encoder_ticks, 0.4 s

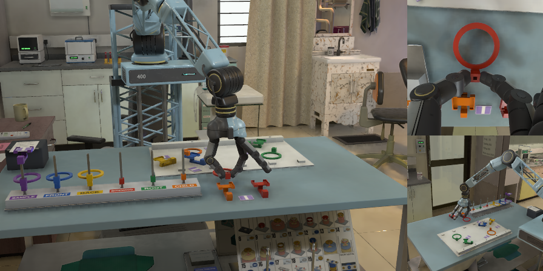R joints 11 61 29 80 -33 47 -56, 843 96 43, 0 4 -100, 11 99 4, 10, tips 0 -18 175, 30 117 164, 0 15 177, -30 117 164. Torso joints 604. Base. Camera 2092 -331 524, -93 26 -27, 27 96 -1
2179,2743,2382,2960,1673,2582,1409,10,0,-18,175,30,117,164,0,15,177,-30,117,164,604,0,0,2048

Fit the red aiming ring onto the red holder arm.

2232,2672,2409,2972,1704,2642,1361,0,0,2,166,30,105,172,0,-13,162,-30,105,172,604,0,0,2048
